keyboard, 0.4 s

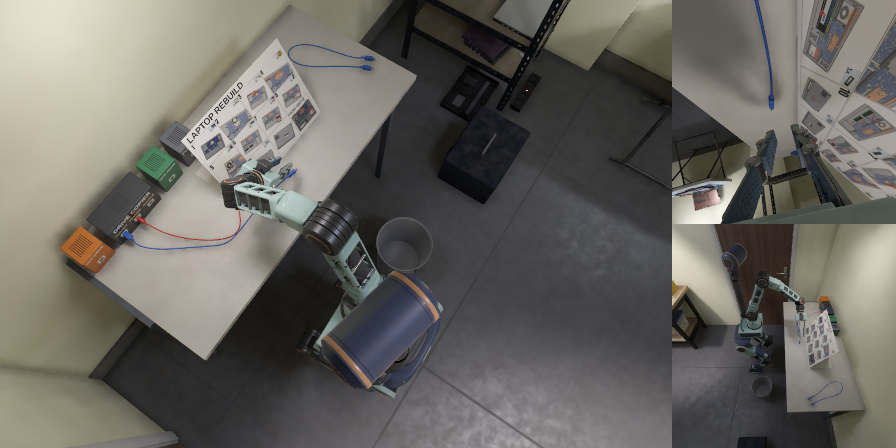R -169 1394 681, 33 71 62, -86 -6 52, 28. Base. Camera 1501, 0 94 33, 100 0 0

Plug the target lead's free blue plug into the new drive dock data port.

> d14 f9 w10 k1 e1 l2
